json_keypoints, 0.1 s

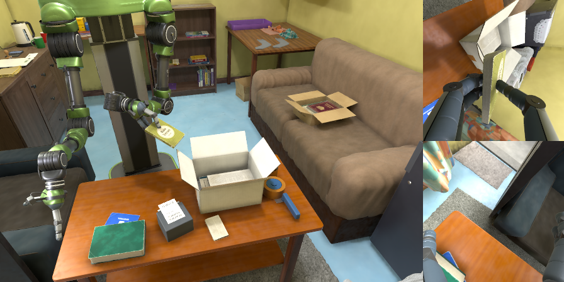R 636 -441 164, 9 -58 -81, -85 -46 24, 126, tips 0 -101 129, 12 100 130, -12 99 131. L 461 57 342, 57 54 -62, 46 41 79, 5, tips 0 11 143, 12 -12 145, -12 -11 145. Base. Camera 1460 -109 956, -75 32 -58, 40 92 -2
{"right": {"points": [625.4, -371.3, 261.6, 698.1, -407.1, 146.8, 573.4, -474.7, 181.9], "thumb": [0.0, -100.7, 128.5], "index": [11.5, 99.9, 130.4], "middle": [-11.5, 99.1, 130.7]}, "left": {"points": [392.4, -7.9, 416.3, 466.9, 62.2, 352.3, 455.4, 51.9, 332.5], "thumb": [0.0, 10.7, 142.9], "index": [11.5, -11.7, 145.0], "middle": [-11.5, -11.4, 144.8]}, "base": [0.0, 0.0, 0.000]}

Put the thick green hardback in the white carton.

{"right": {"points": [615.2, -341.5, 242.2, 692.5, -381.4, 131.8, 591.5, -469.7, 189.7], "thumb": [0.0, -100.8, 128.5], "index": [11.5, 100.2, 130.1], "middle": [-11.5, 99.6, 129.8]}, "left": {"points": [446.5, 40.5, 417.6, 508.9, 121.1, 353.5, 501.3, 111.7, 337.5], "thumb": [0.0, -11.7, 130.4], "index": [11.5, 7.1, 136.0], "middle": [-11.5, 8.3, 135.1]}, "base": [0.1, -0.1, 0.000]}
